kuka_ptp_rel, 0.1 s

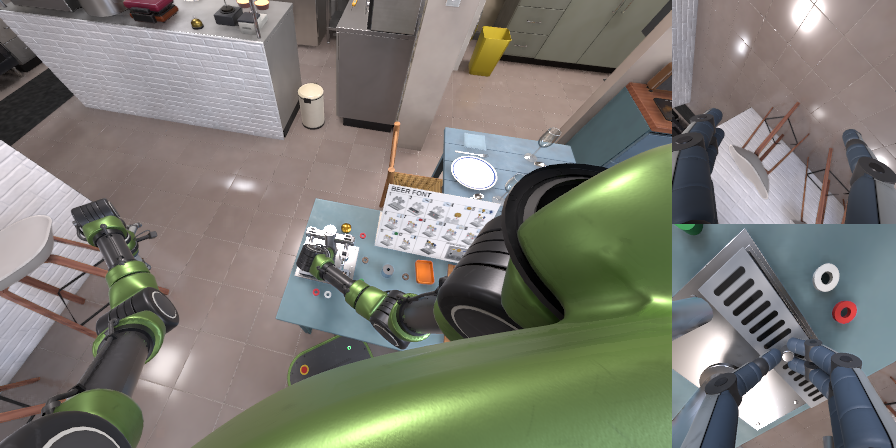R joints -24 2 70 -38 -76 -78, 438 -124 828, -2 5 -100, -39 92 6, 6, tips 0 -11 145, 12 12 147, -12 11 146. L joints 18 36 57 -13 -103 -16, 688 443 1044, 45 16 -88, -89 4 -45, 126, tips 0 75 145, 12 -74 147, -12 -74 147. Torso joints 830. Base. Head -23 60. Camera 96 -25 1819, 46 -20 -87, -40 -92 0

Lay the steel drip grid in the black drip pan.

R: GRIP(15.7)
R: SET_thumb({thumb_x 0.0, thumb_y -3.3, thumb_z -0.2})
R: SET_index({index_x 0.0, index_y 2.7, index_z -0.1})
R: SET_middle({middle_x 0.0, middle_y 3.2, middle_z 0.0})
